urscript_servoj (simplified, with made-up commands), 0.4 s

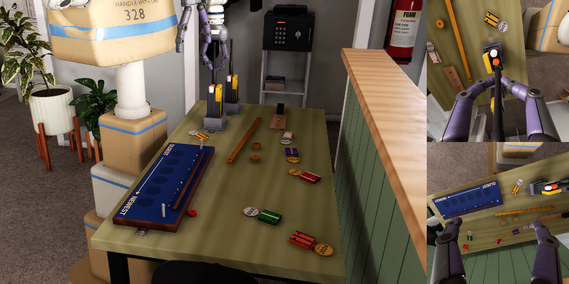R joints 131 10 -105 103 -73 37 93, 341 -109 333, 0 0 -100, 0 100 0, 126, tips 0 -74 146, 0 74 147. L joints 120 11 -114 130 -58 11 -147, 265 133 203, 0 0 -100, -99 -12 0, 6, tips 0 12 144, 0 -11 145. Torso joints 618. Base. Camera 920 -1023 533, -45 79 -42, 87 50 1
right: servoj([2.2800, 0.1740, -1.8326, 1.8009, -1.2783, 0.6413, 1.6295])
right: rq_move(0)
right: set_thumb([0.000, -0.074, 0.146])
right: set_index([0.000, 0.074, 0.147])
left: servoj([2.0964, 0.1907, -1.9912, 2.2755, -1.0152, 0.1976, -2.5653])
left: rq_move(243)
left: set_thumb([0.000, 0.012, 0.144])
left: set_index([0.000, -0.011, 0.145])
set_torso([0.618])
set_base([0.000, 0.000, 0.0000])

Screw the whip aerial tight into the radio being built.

left: servoj([2.1000, 0.1905, -1.9925, 2.2744, -1.0117, 0.2012, -2.8399])
left: rq_move(255)
left: set_thumb([0.000, -0.017, 0.126])
left: set_index([0.000, 0.031, 0.113])
set_base([0.000, 0.000, 0.0003])
